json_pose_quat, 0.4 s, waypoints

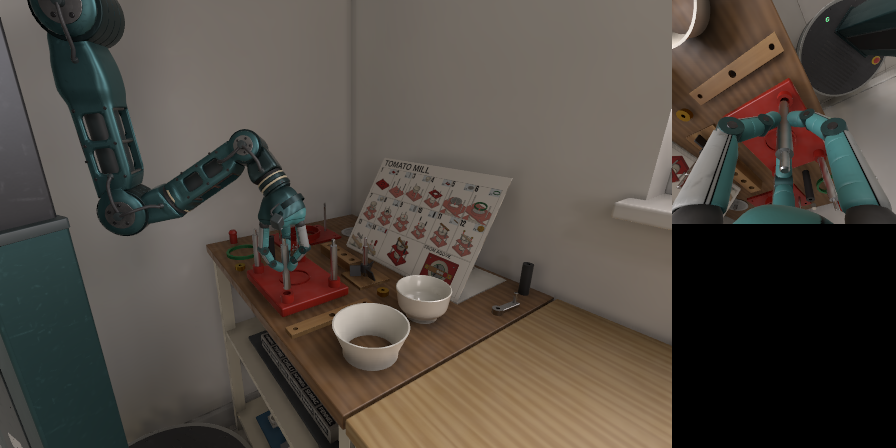R 226 -279 112, 0 0 -100, -1 100 0, 9, tips 0 -13 151, 11 7 152, -10 6 152. Base. Camera -310 -681 420, 84 44 -32, 46 -89 -1
{"arm": {"position": [0.226, -0.279, 0.112], "rotation": [0.002, 0.004, -1.000, 0.001], "gripper": 0.009, "thumb": [0.000, -0.013, 0.151], "index": [0.011, 0.007, 0.152], "middle": [-0.010, 0.006, 0.152]}, "base": [0.000, 0.000, 0.000]}

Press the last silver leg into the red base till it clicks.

{"arm": {"position": [0.226, -0.278, 0.095], "rotation": [0.001, 0.009, -1.000, 0.000], "gripper": 0.040, "thumb": [0.000, 0.020, 0.127], "index": [-0.028, -0.016, 0.112], "middle": [0.029, -0.016, 0.113]}}
